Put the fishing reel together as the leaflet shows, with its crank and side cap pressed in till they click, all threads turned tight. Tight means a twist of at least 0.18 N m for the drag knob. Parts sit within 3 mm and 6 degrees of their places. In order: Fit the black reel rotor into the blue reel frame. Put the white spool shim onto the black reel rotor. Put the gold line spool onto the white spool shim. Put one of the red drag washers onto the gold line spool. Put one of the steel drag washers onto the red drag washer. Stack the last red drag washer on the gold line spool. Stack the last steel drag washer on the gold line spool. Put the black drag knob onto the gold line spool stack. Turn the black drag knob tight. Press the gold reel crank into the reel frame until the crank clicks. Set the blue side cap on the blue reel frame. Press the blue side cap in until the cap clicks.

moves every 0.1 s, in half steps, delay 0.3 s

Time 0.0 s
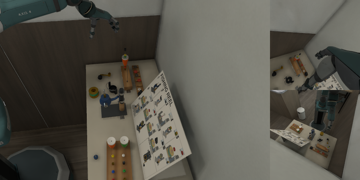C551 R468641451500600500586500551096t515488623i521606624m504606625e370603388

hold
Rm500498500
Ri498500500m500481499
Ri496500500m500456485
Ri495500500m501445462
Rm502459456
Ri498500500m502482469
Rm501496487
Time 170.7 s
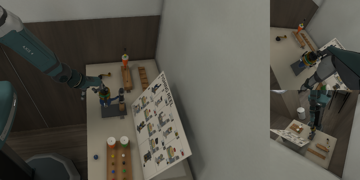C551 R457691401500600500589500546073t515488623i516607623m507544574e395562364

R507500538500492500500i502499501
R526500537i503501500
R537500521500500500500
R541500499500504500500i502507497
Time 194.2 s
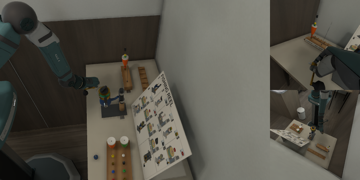C551 R445725439487592537596502528000t517543621i515568625m507545563e412592397

R535492384497524495500
R559488397492524499500
R577484408489522502500
R586480426489518506500
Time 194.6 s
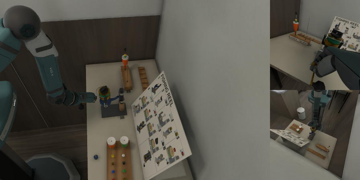C551 R447723413498591541599498510000t517542622i515568625m507545563e419589387

R585478444488514508500
R566480469490508508500
R542486491495502507500
R521492510497498504500
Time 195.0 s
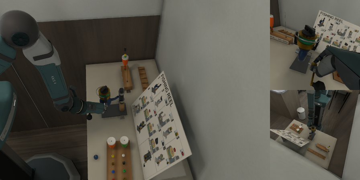C551 R463720395501594534600501495000t517542622i515568625m507545563e423585372

R504498521498494500500
R499500516
R499500506t503538474i513443459
hold
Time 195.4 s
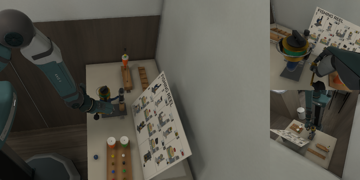C551 R471717395497595531600505494000t517542622i515568625m507545563e422582368

hold
R498500502500500500500
R498500502500498498500
R496500501501498494500
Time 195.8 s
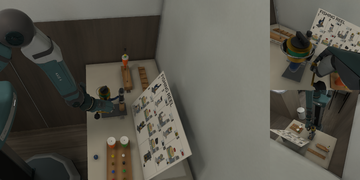C551 R470717396497595531600504496000t515542622i515568625m507545563e422582369

R495500503501498492500
R495500503501496494500
R496500501499496494500
R496500501501496494500
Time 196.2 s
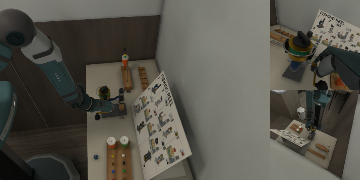C551 R470717397500595532600502497000t514543622i515568625m507545563e422582370

R494500501501498494500
R496500501501498494500t508537475
R495500503501496494500
R495500503501496494500
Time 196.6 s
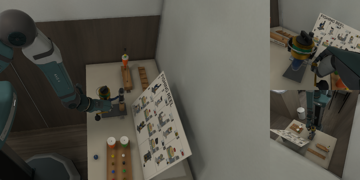C551 R469717397503595532600497499000t513543621i515568625m507545563e422583370

R495500503501498494500
R495500503501498496500
R497500506
R499500508
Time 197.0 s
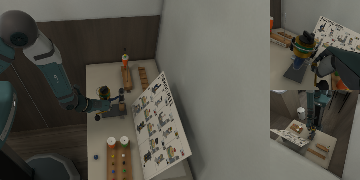C551 R468717398507594532600492501000t513543621i515568625m507545563e423584371

R500500510502500500500
R500500512
R497500516502498500500t511536476i513443458
R498500498500500500500
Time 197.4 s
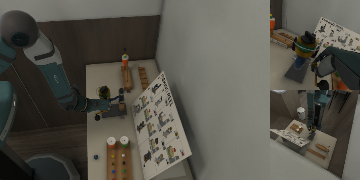C551 R468717399508594533600491502000t512543621i515568625m507545563e423584372

Rt517535477i513444459
hold
Rt519536477i512445460
hold
